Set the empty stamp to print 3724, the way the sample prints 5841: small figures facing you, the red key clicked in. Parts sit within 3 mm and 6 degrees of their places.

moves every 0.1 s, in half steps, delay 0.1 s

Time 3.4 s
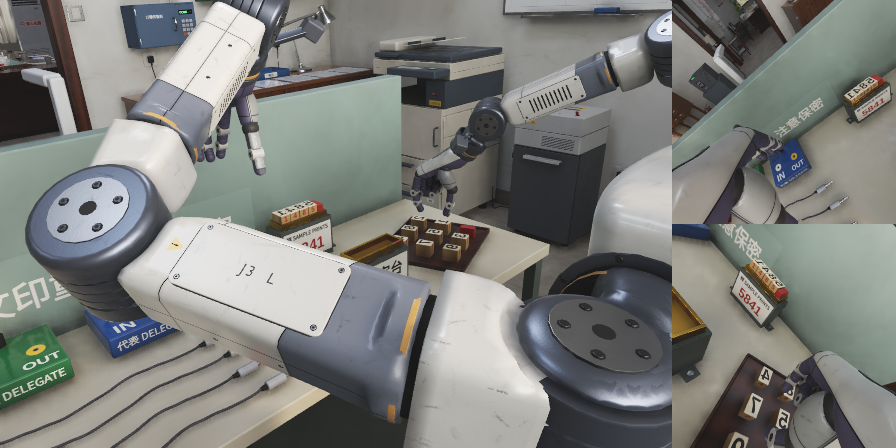C523 R543606512500600500416500554027t515518624i515576625m506544574r490540566l479539560e632524463 L460550434500600500565500424096t515512623i521394624m504394625r487393622l472396602e452541345

R422548531500494500500e416544520
R445548522500494500500e424526510
R469540514e442506500
R489524507e465494496
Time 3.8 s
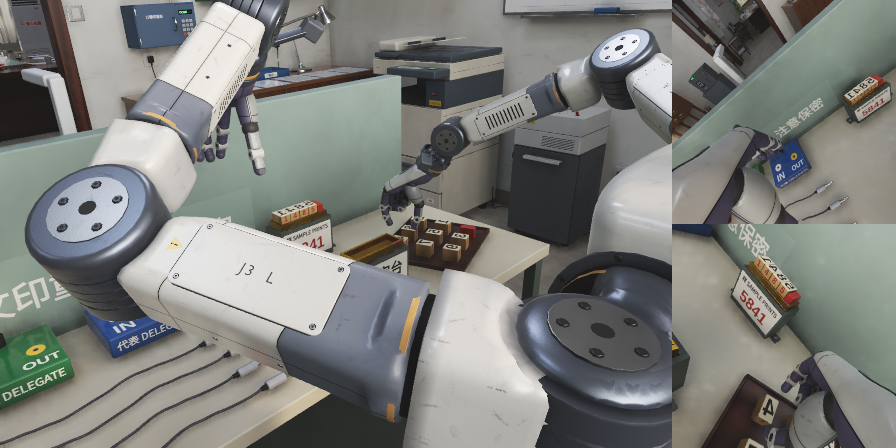C523 R528616518500600499414501550027t515518624i515576625m506544574r490540566l479539560e614532468 L460550434500600500565500424096t515512623i521394624m504394625r487393622l472396602e452541345

R499510504
hold
hold
hold
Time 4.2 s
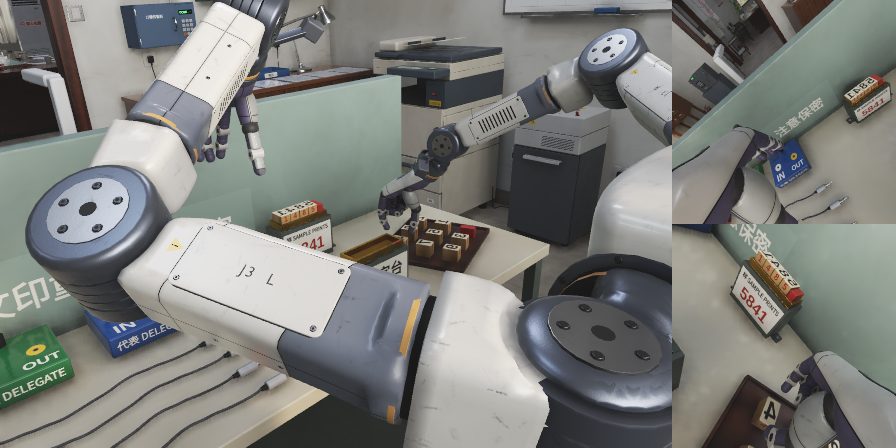C523 R528618518500600500414500550027t515518624i515576625m506544574r490540566l479539560e610532467 L460550434500600500565500424096t515512623i521394624m504394625r487393622l472396602e452541345

hold
R504500501 B500500501
R510500502500502500500 B500500503
R516500504 B500500506
R521500506502504501500 B500500508
R529500509500504500500 B500500510
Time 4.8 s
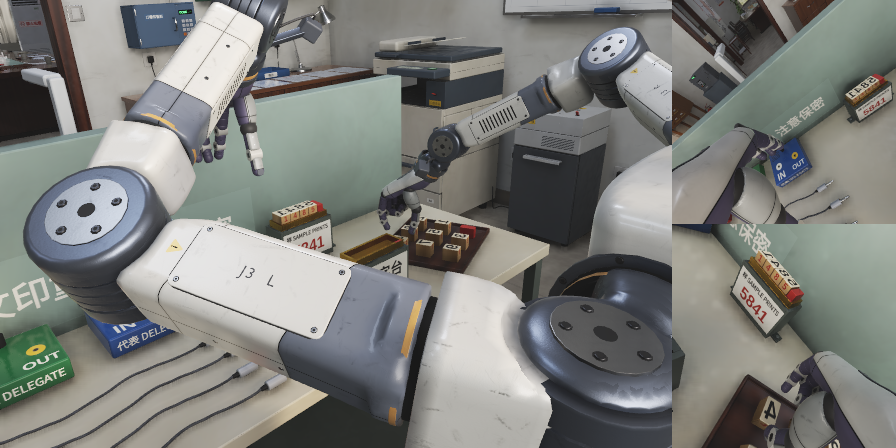C523 R528618518500600500414500550027t515518624i515576625m506544574r490540566l479539560e610531467 L459550433500600500565500424096t515512623i521394624m504394625r487393622l472396602e452541344

R534500511500506500500 B500500512
R541500512500506500500 B500500514
R544500514500506500500 B500500516
R548500514500508500500 B500500518
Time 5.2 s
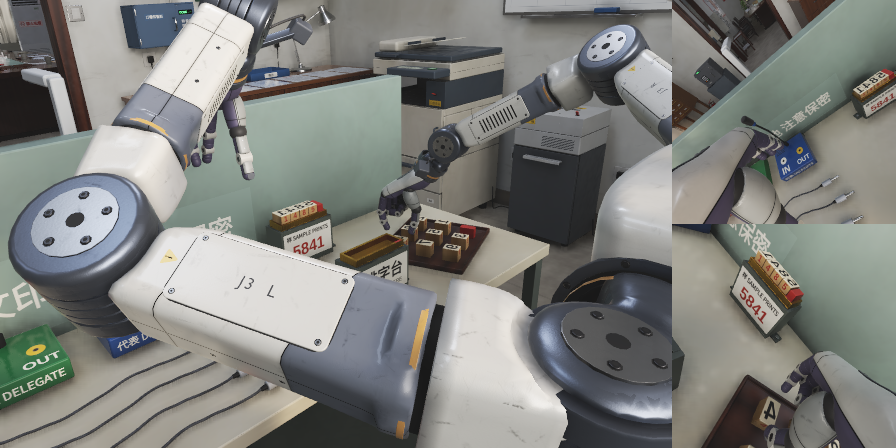C523 R528618518500600500414500550027t515518624i515576625m506544574r490540566l479539560e610530468 L456550428500600500568500427096t515512623i521394624m504394625r487393622l472396602e452541339

R552498516500508500500 B500500520
R558500517500510500500 B500500521
R560500517500510500500 B500500522
R563500517500510500500 B500500522
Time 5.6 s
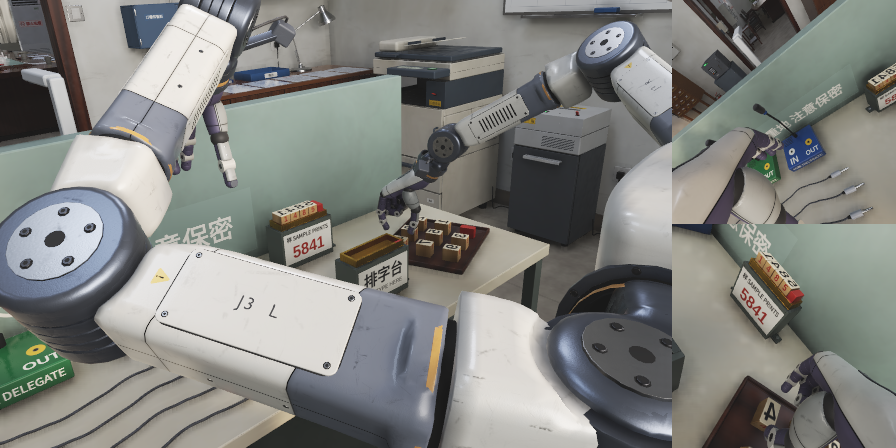C523 R527618518500600500414500550027t515518624i515576625m506544574r490540566l479539560e610529470 L451550420500600500572500431096t515512623i521394624m504394625r487393622l472396602e452541332

R565500517500510500500e541486494 B500500523
R565500519500510500500 B500500523
R565500518501510498500 B500500524
R565500519501510498500 B500500524
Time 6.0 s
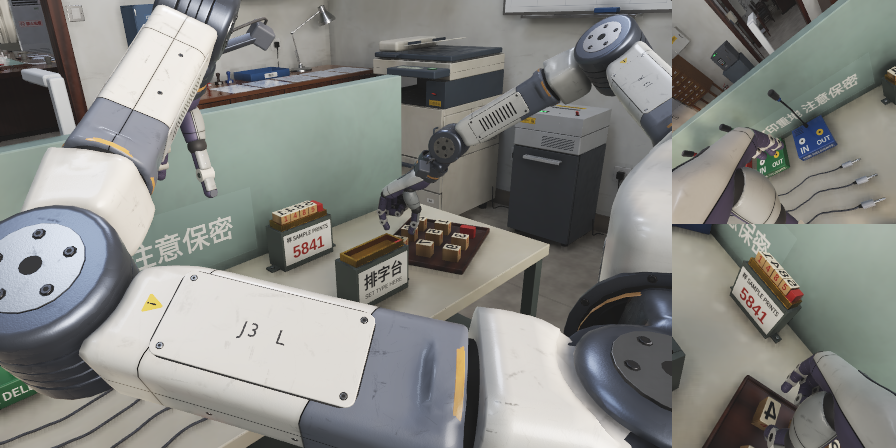C523 R528618518499600500414499550027t515518624i515576625m506544574r490540566l479539560e609527471 L445550411500600500577500436096t515512623i521394624m504394625r487393622l472396602e453541323

R561500518500510500500 B500500523
R562500518500510500500 B500500522
R560500518500510500500 B500500521
R556500516500508500500 B500500520
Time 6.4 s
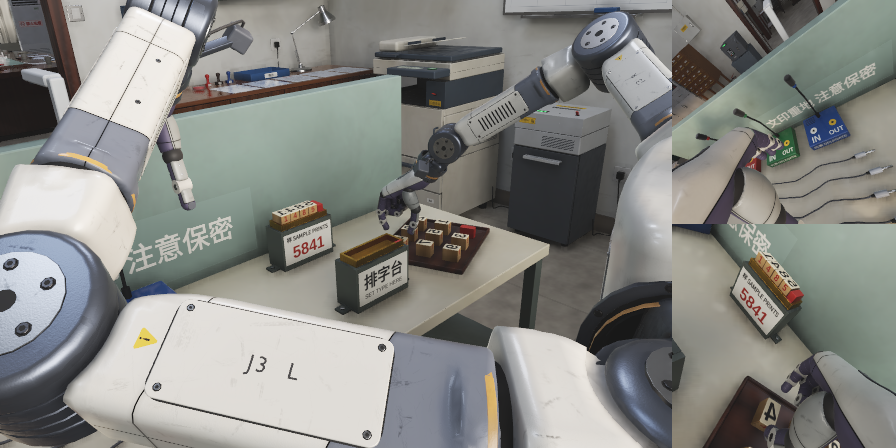C523 R528618518500600500414500550027t515518624i515576625m506544574r490540566l479539560e609526471 L440550401500600500581500442096t515512623i521394624m504394625r487393622l472396602e454541313

R553500515498508499500 B500500519
R549500514498508499500 B500500518
R545500513500508500500 B500500516
R537500511500506500500 B500500514
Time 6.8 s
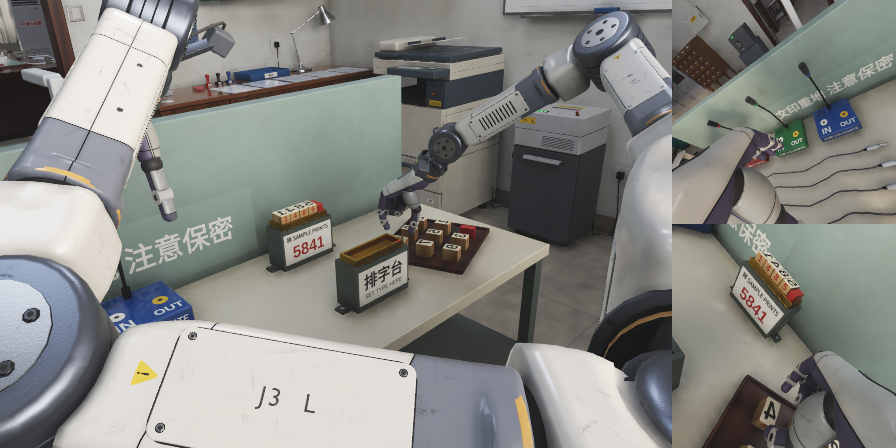C523 R528618518500600500414500551027t515518624i515576625m506544574r490540566l479539560e609526472 L437550392500600500584500446096t515512623i521394624m504394625r487393622l472396602e456541306

R531500509500504500500 B500500512
R527500508500504500500e515496497 B500500510
R521502506 B500500507
R513498506500502500500 B500500505
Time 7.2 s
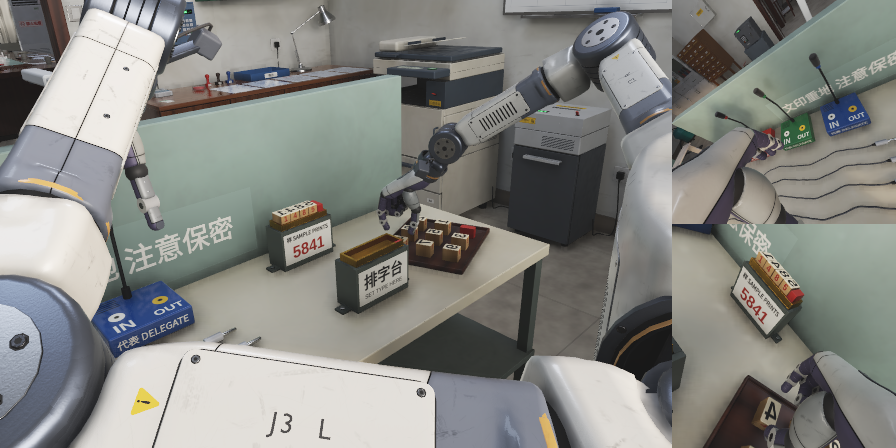C523 R528618518500600500414500550027t515518624i515576625m506544574r490540566l479539560e609526472 L435550387500600500586500450096t515512623i521394624m504394625r487393622l472396602e457541301

hold
hold
hold
R500500500
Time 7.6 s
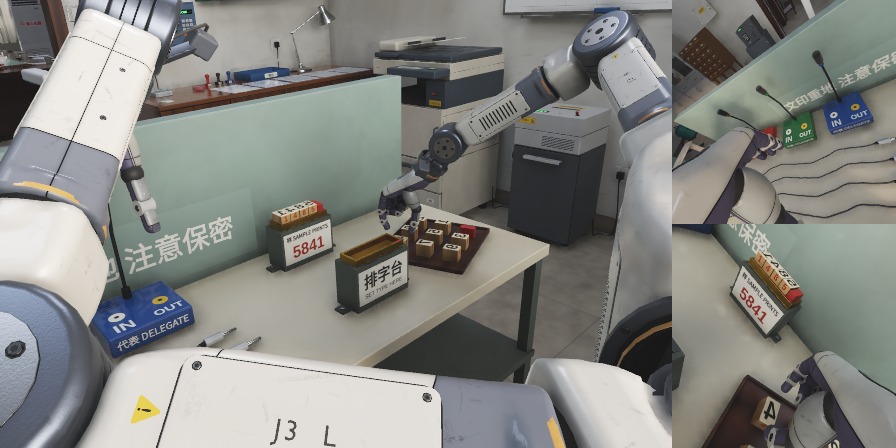C523 R528618518500600500414500550027t515518624i515576625m506544574r490540566l479539560e609525472 L434550386500600500587500450096t515512623i521394624m504394625r487393622l472396602e457541300

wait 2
L500502500
R500498500e504504498 L500508500e500508500
Re505510497 L500516500e500516500
Re510516495 L500524500e500524500
Re511520493 L500530500e500530500
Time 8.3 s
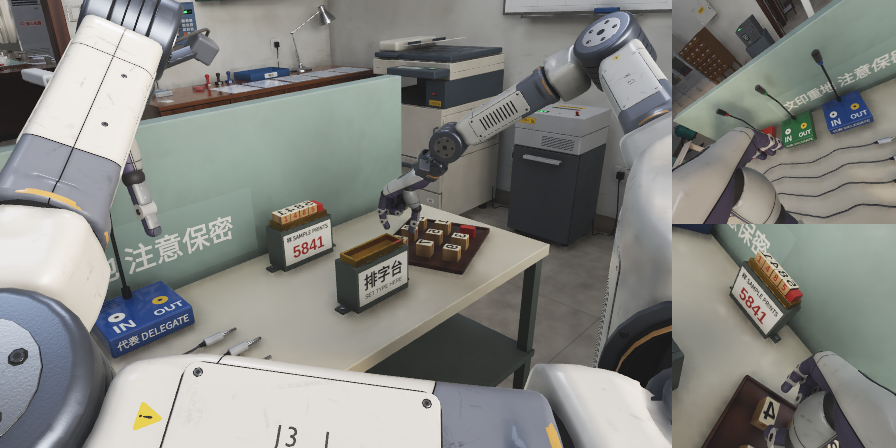C523 R528617518500600500414500550027t515518624i515576625m506544574r490540566l479539560e610526472 L434552386500600500587500450096t515512623i521394624m504394625r487393622l472396602e457543300

Re514526493 L500536500e500536500
Re515528492 L500540500e500542500
Re512530492 L500540500e500542500
Re512530492 L500542500e500542500
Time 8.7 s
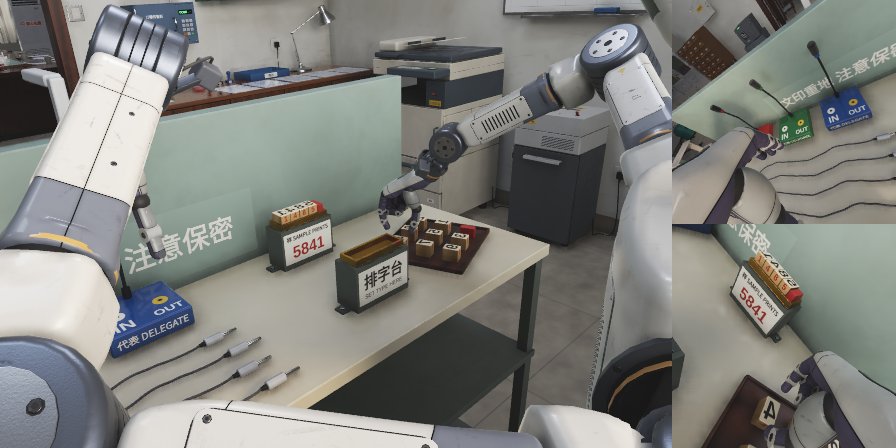C523 R528618518500600500414500550027t515518624i515576625m506544574r490540566l479539560e612531471 L434559386500600500587500450096t515512623i521394624m504394625r487393622l472396602e457550300

Re512528492 L500540500e500540500
Re509526492 L500536500e500536500
R500500500e505522494 L500528500e500530500
R500502500e504518495 L500522500e500524500
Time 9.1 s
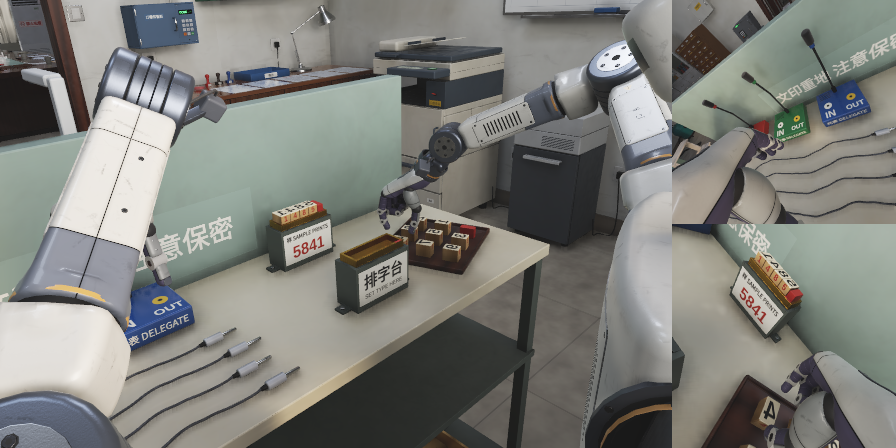C523 R528618518500600500414500550027t515518624i515576625m506544574r490540566l479539560e614537469 L434567386500600500587500450096t515512623i521394624m504394625r487393622l472396602e457558300

Re503510497 L500514500
hold
L500502500
hold
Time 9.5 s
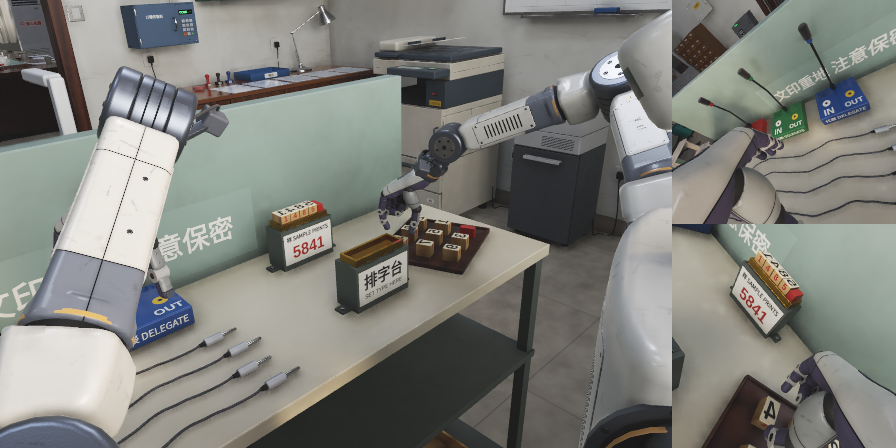C523 R528618518500600500414500550027t515518624i515576625m506544574r490540566l479539560e615539468 L434570386500600500587500450096t515512623i521394624m504394625r487393622l472396602e457561300

hold
R500506500
R498514499500498500500
R498526499
R498534499
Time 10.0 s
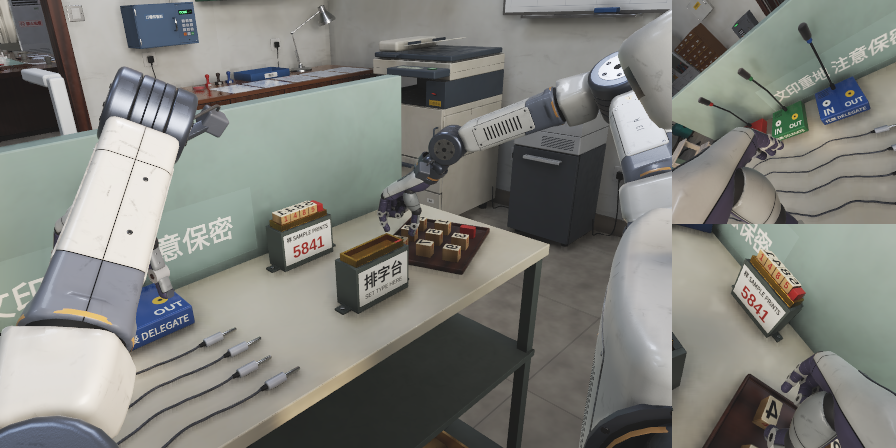C523 R528619518500600500413500550027t515518624i515576625m506544574r490540566l479539560e615540469 L434570385500600500587500450096t515512623i521394624m504394625r487393622l472396602e457561300

R500532500
R500522500
hold
hold
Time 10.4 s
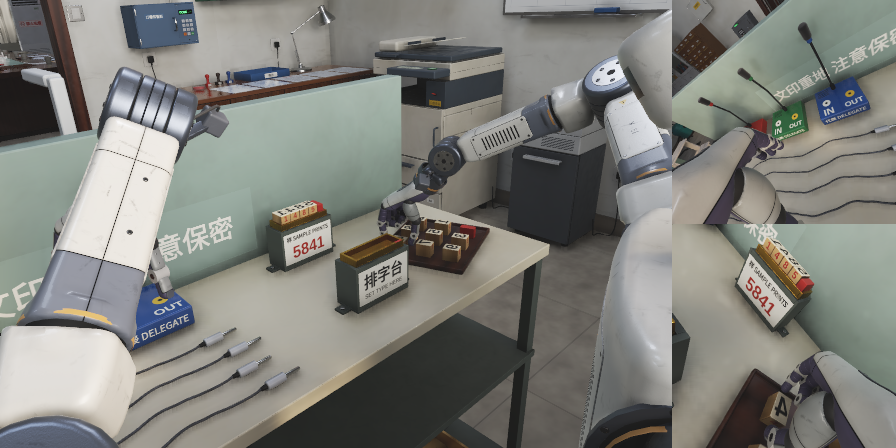C523 R528625518500600500413500550027t515518624i515576625m506544574r490540566l479539560e614542470 L434570386500600500587500450096t515512623i521394624m504394625r487393622l472396602e457561300

hold
Rt500505500i500496500
hold
Rt500505500i500496500
Rt500504500i500496500
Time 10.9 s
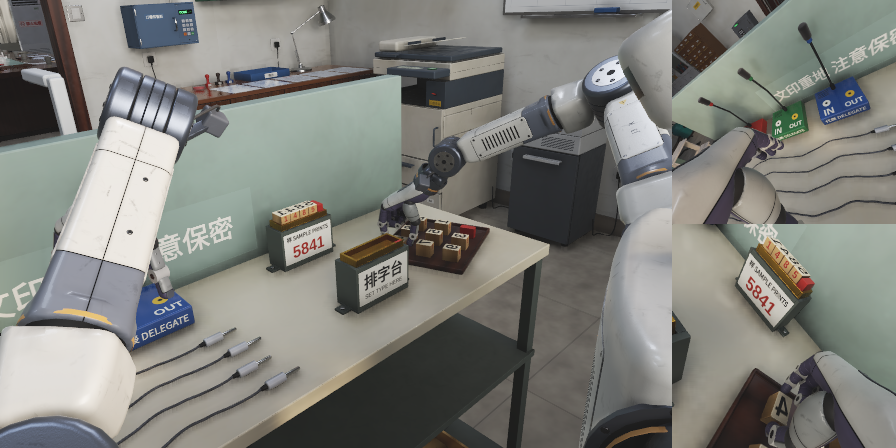C523 R528625518500600500413500550022t515522624i515573625m506544574r490540566l479539560e614542470 L434570386500600500587500450096t515512623i521394624m504394625r487393622l472396602e457561300

Rt500503500i500496500
Rt500503500i500496500
Rt500503499
Rt501511497i501489497m500500497r500500498l500500498
Rt502519495i503482495r500500497l501500497
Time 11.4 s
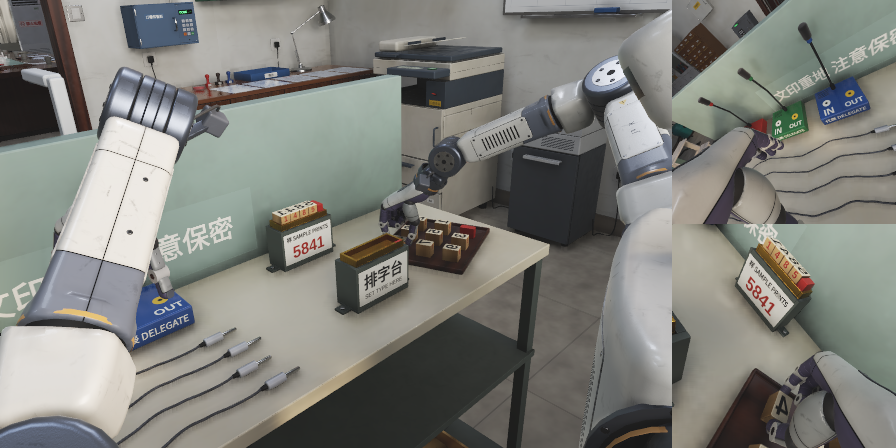C523 R528625518500600500413500550018t515524624i515570625m506544574r490540566l479539560e614542470 L434570386500600500587500450096t515512623i521394624m504394625r487393622l472396602e457561300

Rt502520495i503480494m500500497r500500497
Rt502521494i503480494m500500497r500500497l501501497
Rm500500497r500500497
Rt502520494m500500497r500500497l500500498
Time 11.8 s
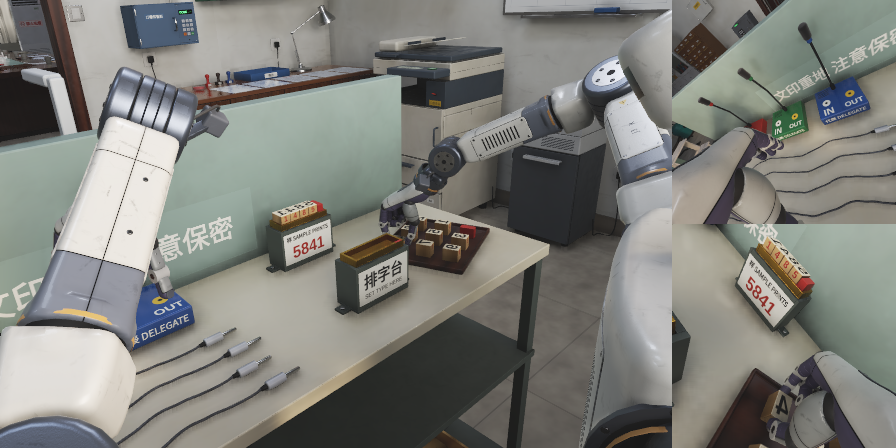C523 R528625518500600500413500550016t515526624i516569625m506544570r490540562l479540556e614542470 L434570386500600500587500450096t515512623i521394624m504394625r487393622l472396602e457561300

R500492500m500500497r500500497l500500498
R500478500
R498454499m500500497r500501497l500501498
R496434492
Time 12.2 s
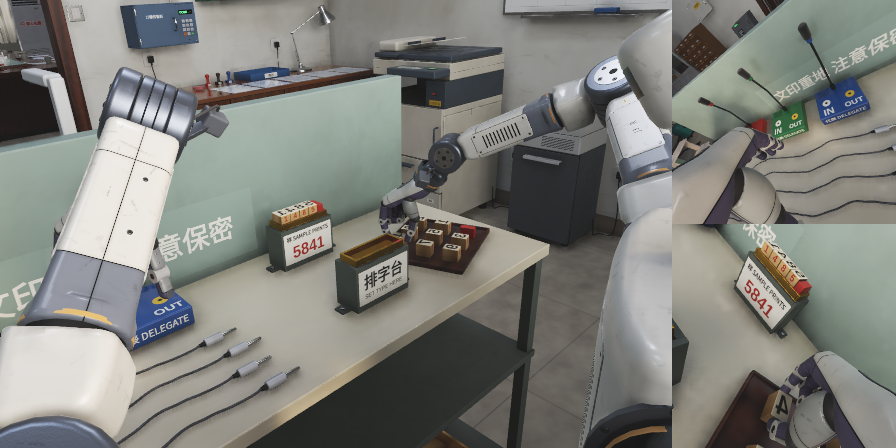C523 R528622518500600500413500550015t515526624i516569625m506544566r490540559l479540554e614541470 L434570386500600500587500450096t515512623i521394624m504394625r487393622l472396602e457561300

R486420473500504500500m500500497l500501498e499448473
R476416451500510500500
R468418436501514498500m500501498r500501499l500501499
R463426429498514499500
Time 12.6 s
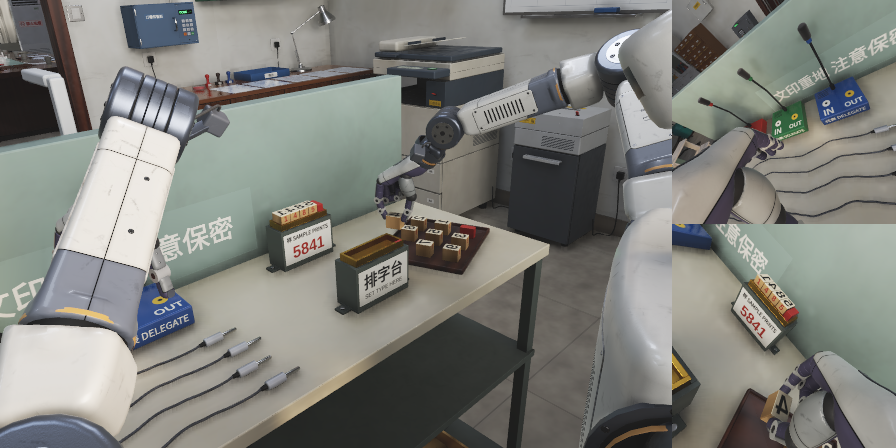C523 R524606511499600500415500553015t515526624i516569625m506544563r490541557l478541551e614532465 L434570386500600500587500450096t515512623i521394624m504394625r487393622l472396602e457561300

R459442421498516499500e469432453
R456458413500518500500i502480494r499501499e471448460
R451478406500518500500e468460470
R449492402500518500500e463472479
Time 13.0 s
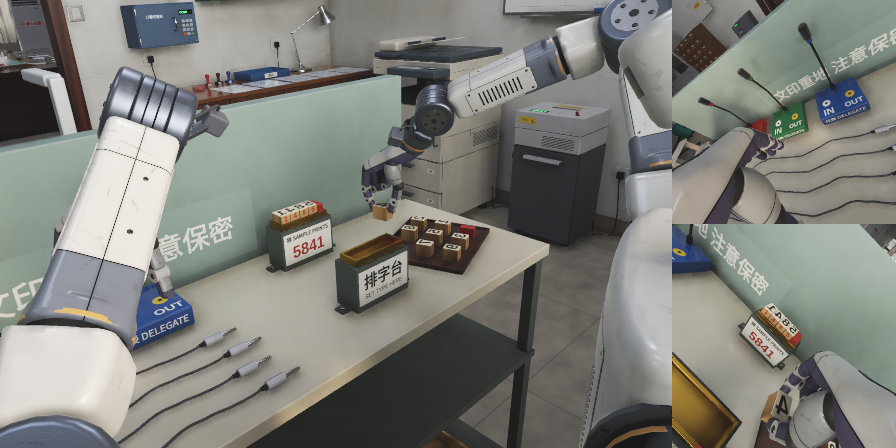C523 R516595495500600500422500563016t515526624i516569625m506545562r490542556l478542551e608518455 L434570386500600500587500450096t515512623i521394624m504394625r487393622l472396602e457561300

R449500402497520500500e458482488
R451502403497520500500e457494495
R456504416499518502500e458502504
R463506429500514500500e461508509
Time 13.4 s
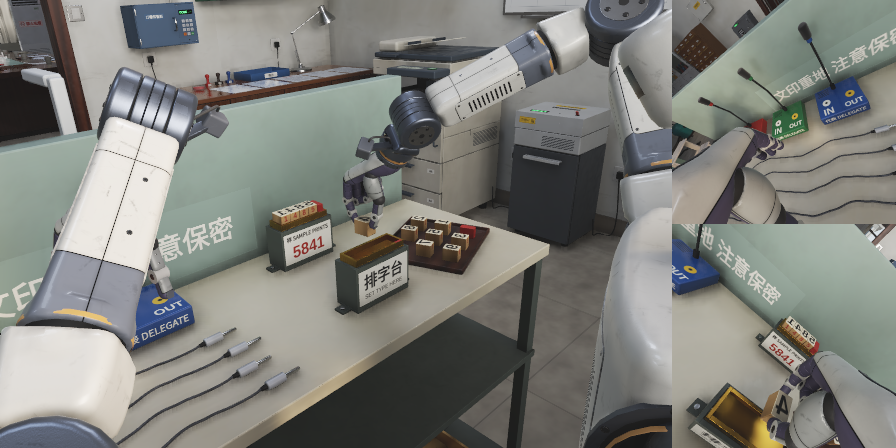C523 R506595476500600500431500572016t515526624i516569625m506545562r490542556l478542551e600513452 L434570386500600500587500450096t515512623i521394624m504394625r487393622l472396602e457561300

R475510452500510500500e470510511
R486514473499506502500e481512510
R495512490e494508508
Re499504504
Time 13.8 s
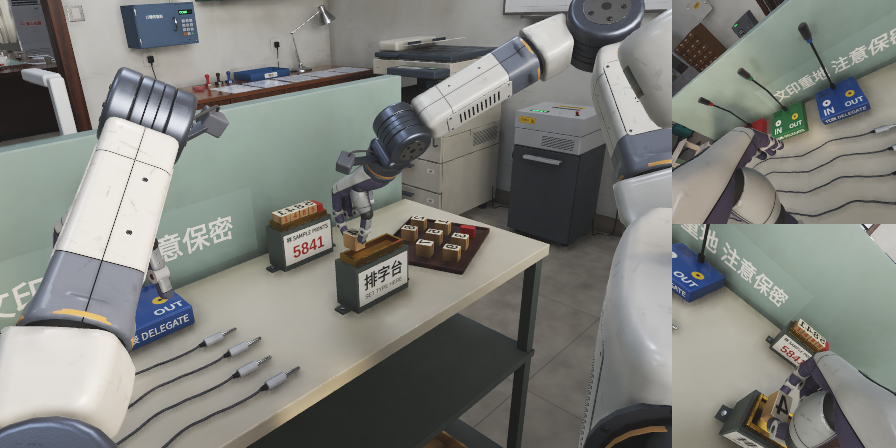C523 R501597467500600500436500577016t515526624i516569625m506545562r490542556l478542551e594515453 L434570386500600500587500450096t515512623i521394624m504394625r487393622l472396602e457561300

hold
hold
hold
R503506497501500498500e499504504
R505510494e499510507
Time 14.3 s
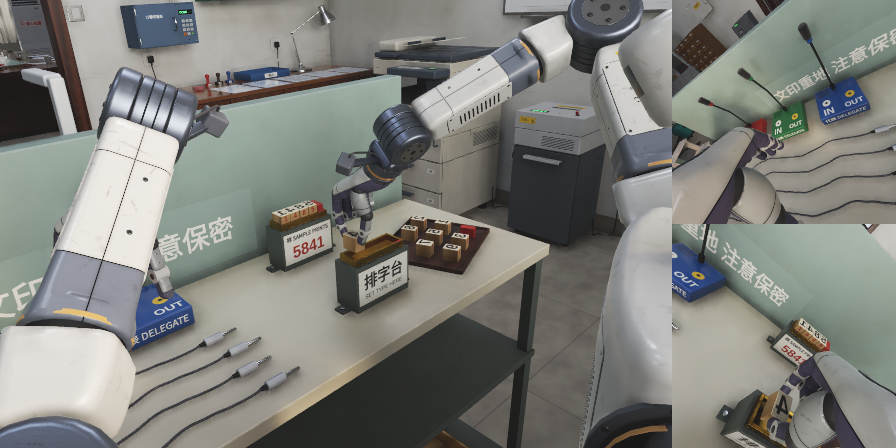C523 R501598467500600500436500577016t515526624i516569625m506545562r490542556l478542551e594515454 L434570386500600500587500450096t515512623i521394624m504394625r487393622l472396602e457561300

R504514493501502498500e500514513
R501514496e498516514
R498514499e497516516
R497512497e497516516
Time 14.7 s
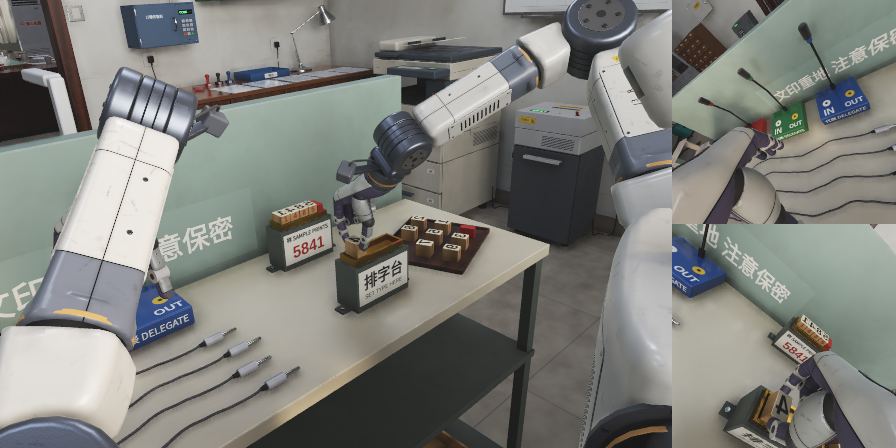C523 R502600466500600501436500577016t515526624i516569625m506545562r490542556l478542551e594518456 L434570386500600500587500450096t515512623i521394624m504394625r487393622l472396602e457561300

R497510497e497518516
R497508497e498518514
R498506499e501516514
R500504500e502516513
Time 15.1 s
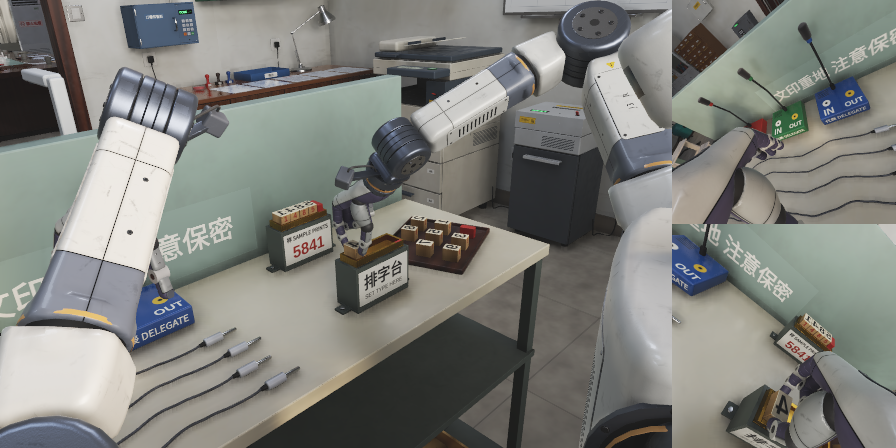C523 R501602465501600501436500577016t515526624i516569625m506545562r490542556l478542551e593521459 L434570386500600500587500450096t515512623i521394624m504394625r487393622l472396602e457561300

Re502510507
hold
hold
Rt502515496i502485496
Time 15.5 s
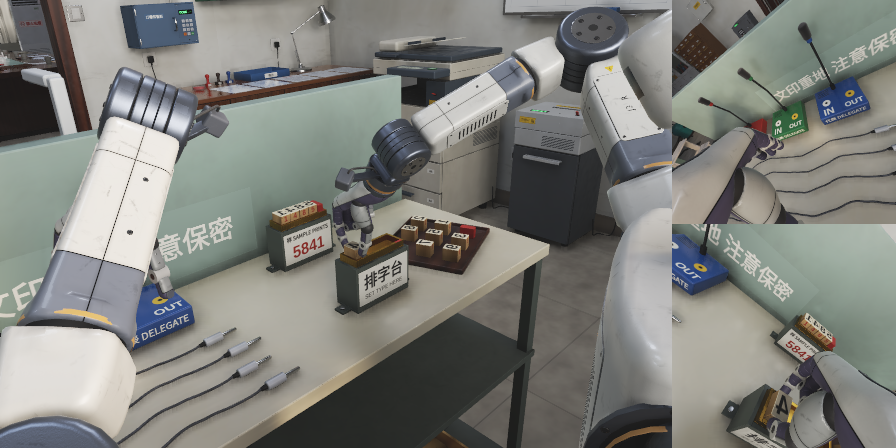C523 R501603465501600501436500577016t515526624i516569625m506545562r490542556l478542551e593523461 L434570386500600500587500450096t515512623i521394624m504394625r487393622l472396602e457561300

Rt501505499i501495499
Rt500499500i500501500
Rt500497500i500503500
Rt500495500i500505500
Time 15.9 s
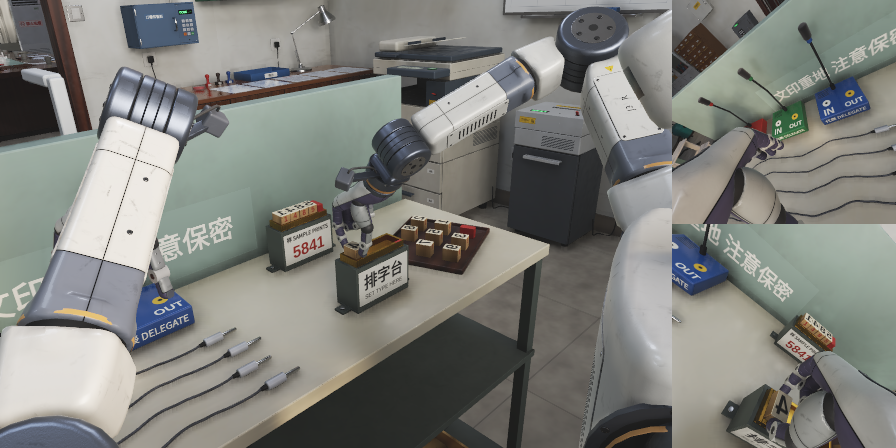C523 R501603466501600501436500577019t515524624i516571625m506545562r490542556l478542551e593523461 L434570386500600500587500450096t515512623i521394624m504394625r487393622l472396602e457561300

Rt500493500i500505500m500499505r500500503l501498503
Rt500495500i500503500m500499506r500499504l500499503
Rm500501507r500498507l501498505
R500498500i499500500m500500506r500500504l500499503
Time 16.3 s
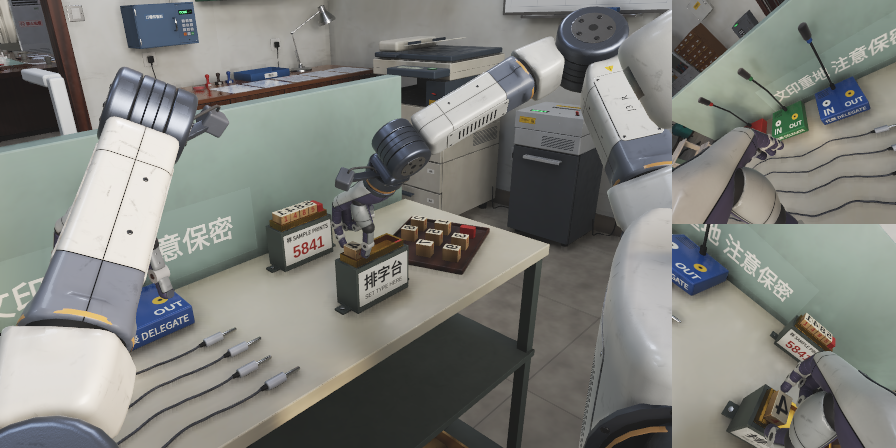C523 R501603465501600501436500577027t515518624i516576625m506544567r490541559l478541554e593523461 L434570386500600500587500450096t515512623i521394624m504394625r487393622l472396602e457561300

R500490500m500500505r500500504e505504504
R500478503m500499504l500500502e514510509
R509468518500498500500r500500502e530522517
R519466537500494500500r500500502l501500502
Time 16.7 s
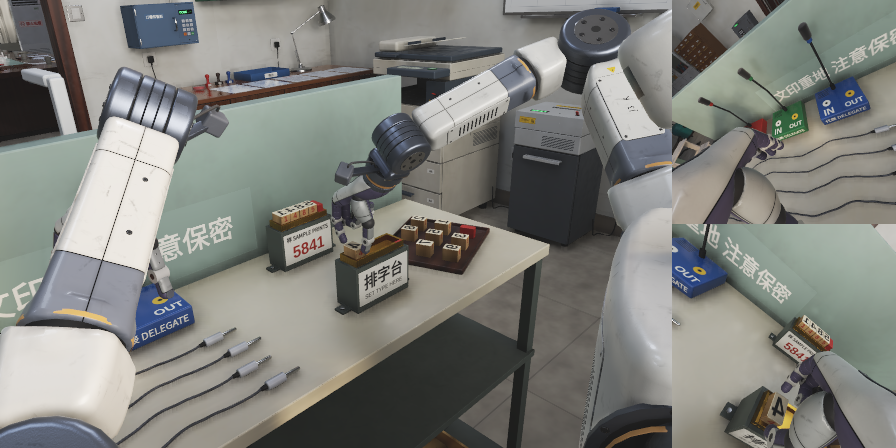C523 R501600466501600501436500577027t515518624i515576625m506544574r490541564l478539557e595524461 L434570385500600500587500450096t515512623i521394624m504394625r487393622l472396602e457561300

R535476564500492500500
R547490587500488500500r500499501l501500501
R554500600500488500500
R553502602500488500500l500500501
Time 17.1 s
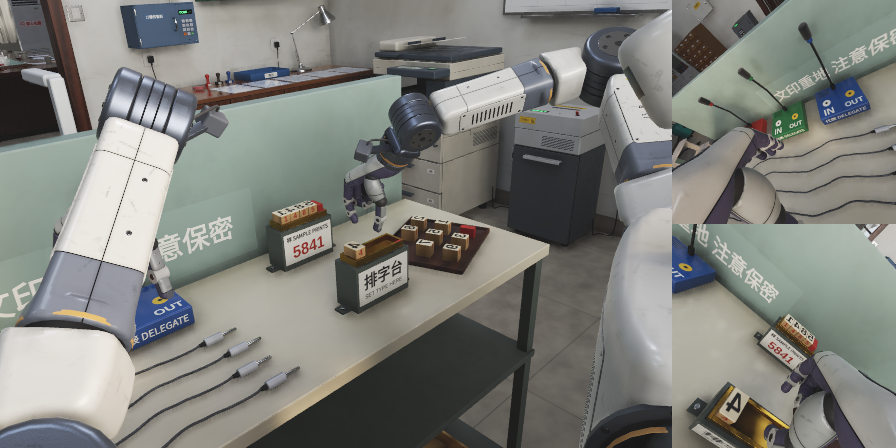C523 R509596480500600501431500573027t515518624i515576625m506543574r490541566l479539559e606531465 L434570385500600500587500450096t515512623i521394624m504394625r487393622l472396602e457561300

R551504601500488500500
R552508599500486500500
R552516599500486500500
R551526598500488500500
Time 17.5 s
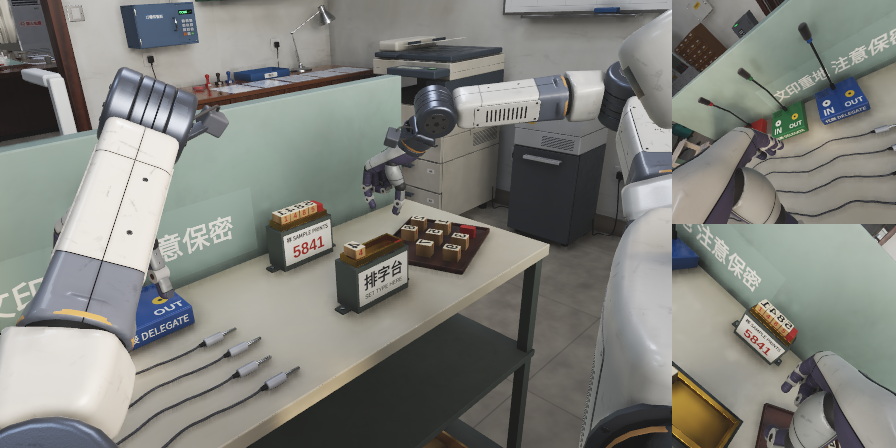C523 R519597500500600500425500566027t515518624i515576625m506543574r490540566l478539560e619543469 L434570385500600500587500450096t515512623i521394624m504394625r487393622l472396602e457561300

R549534597500488500500
R549538594503488500500
R549540594503488500500
R549542594500488500500
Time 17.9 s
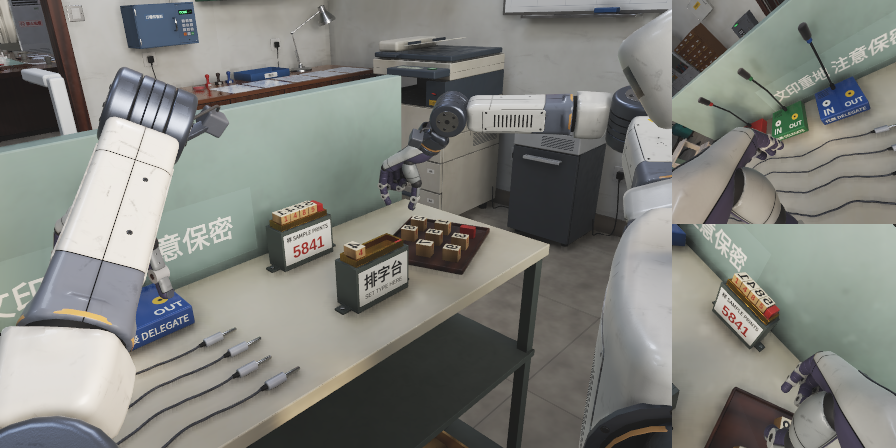C523 R529603519500600500420500560027t515518624i515576625m506543574r490540566l478539560e624553471 L434570386500600500587500450096t515512623i521394624m504394625r487393622l472396602e457561300

R548540595500488500500
R548540592500488500500
R542540580502490501500
R535540567503492500500
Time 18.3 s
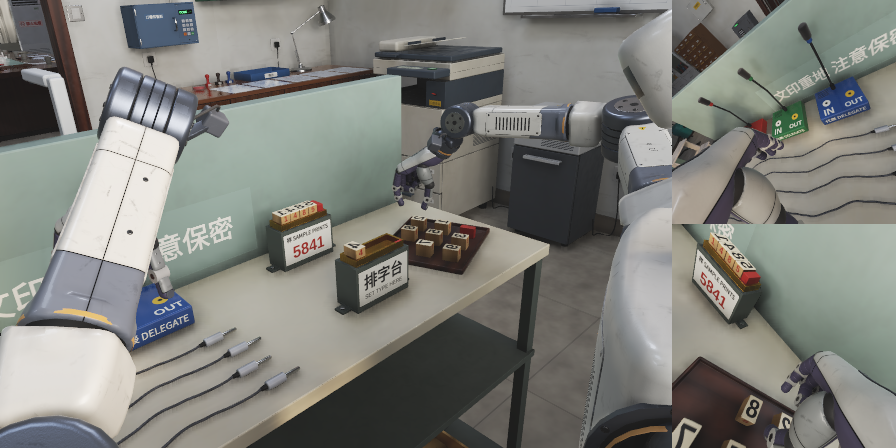C523 R539612537500600499415500553027t515518624i515576625m506543574r490540566l478539560e623558473 L434570386500600500587500450096t515512623i521394624m504394625r487393622l472396602e457561300

R522534542503494500500
R509526521
R503514505
hold
